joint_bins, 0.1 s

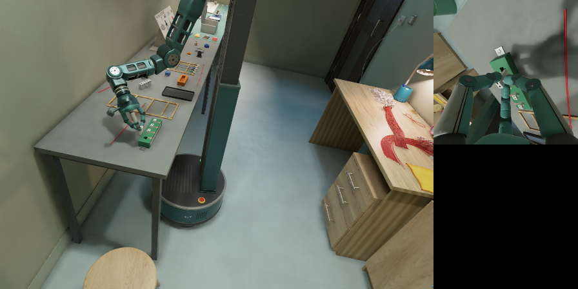R joints -34 17 68 57 -89 105, 294 308 888, -38 12 -92, 32 -91 -26, 10, tips 0 -17 151, 4 2 151, -15 9 151. Torso joints 825. Base. Camera 110 1286 1620, -15 -77 -62, -98 6 16

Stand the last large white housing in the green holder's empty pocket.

128 131 119 131 129 130 0 128 128 128 128 128 128 128 127 128 128 128 128 128
